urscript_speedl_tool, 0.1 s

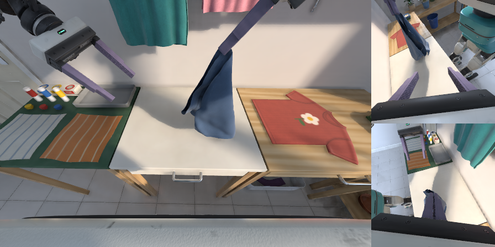R 100 125 343, -55 82 14, 42 13 90, 3. L -196 219 323, 66 74 -13, -33 12 -94, 97. Base. Head 0 52. Camera 1288, 0 78 62, 100 0 0

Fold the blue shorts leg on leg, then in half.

speedl(in_tool([0.049, -0.038, -0.072, 0.10, 0.09, -0.32]), a=5) # right
rq_move(251) # right
speedl(in_tool([0.007, 0.000, -0.009, 0.13, 0.16, -0.33]), a=5) # left
rq_move(68) # left
set_base([0.000, 0.000, 0.00])
set_head([0.00, 0.00])
